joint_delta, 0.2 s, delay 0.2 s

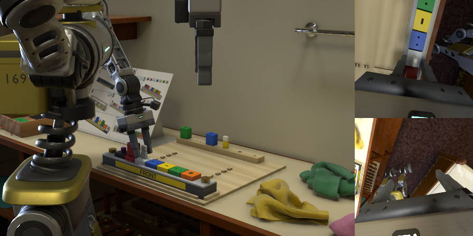R joints -3 115 32 112 -56 104 -145, 313 -345 1229, 0 0 -100, 0 -100 0, 110. L joints 36 113 -99 137 49 -19 0, 164 365 865, 22 -19 -96, -68 -73 -1, 38. Torso joints 471. Base. Camera 273 -1180 1361, 0 97 -24, 100 0 0

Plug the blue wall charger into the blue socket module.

R500502501500502500501500 L365607761488941456188503
